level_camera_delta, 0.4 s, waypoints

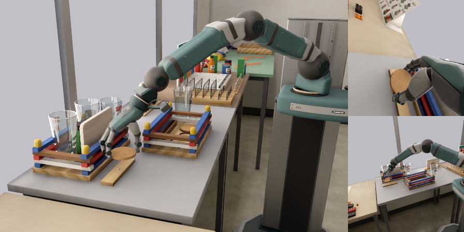R -148 428 934, -1 100 0, -90 -1 -43, 73, tips 15 3 124, 24 91 126, 6 91 126. Base. Camera 1312, 0 32 95, 100 -1 0

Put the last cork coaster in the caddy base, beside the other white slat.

R624455586500504499485t500508501i500495500m500497500 B500500500
